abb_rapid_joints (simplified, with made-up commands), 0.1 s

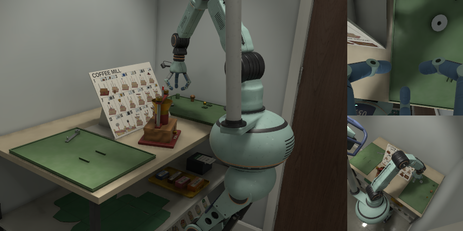R joints 25 26 109 8 41 82, 410 -184 132, -2 5 -100, -38 -92 -4, 47, tips 0 -32 135, 27 16 132, -28 16 133. Torso joints 287. Base. Camera -533 1267 563, 52 -79 -32, -82 -56 6
MoveAbsJ [24.7,26.1,108.8,7.7,41.0,81.7], v10, fine, tool0;
g_MoveTo 47.3;
Set_thumb [0.0,-32.0,135.0];
Set_index [27.0,15.8,132.4];
Set_middle [-27.5,15.8,133.1];
Set_torso [287.3];
Set_base [0.0,0.0,0.0];

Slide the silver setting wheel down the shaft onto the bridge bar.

MoveAbsJ [25.7,32.6,101.0,5.7,40.7,83.5], v400, fine, tool0;
g_MoveTo 47.1;
Set_thumb [0.0,-32.7,134.4];
Set_index [27.1,15.1,132.2];
Set_middle [-27.1,15.5,131.9];
Set_base [0.0,-0.1,0.0];
